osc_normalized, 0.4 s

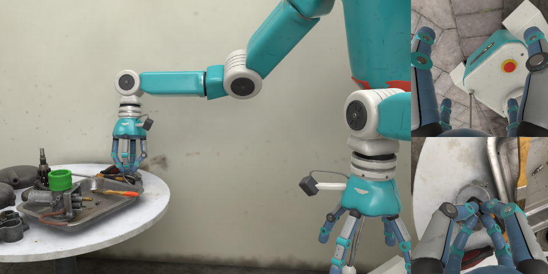R 337 -668 50, 20 24 -95, 73 -69 -2, 10, tips 0 -11 123, 12 0 123, 0 12 124, -12 0 124. L 288 -40 67, 0 1 -100, 0 -100 -1, 126, tips 0 73 123, 73 0 123, 0 -73 123, -73 0 123. Camera 831 262 396, -60 -76 -25, -78 62 0

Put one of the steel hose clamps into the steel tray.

[0.000, 0.000, 0.000, 0.000, 0.000, 0.000, 0.97, 0.000, 0.034, 0.003, -0.038, 0.000, 0.002, 0.000, 0.011, -0.003, -0.015, 0.000, -0.001, 0.000, 0.000, 0.000, 0.000, 0.000, 0.000, -1.00, 0.000, 0.000, 0.000, 0.000, 0.000, 0.000, 0.000, 0.000, 0.000, 0.000, 0.000, 0.000]
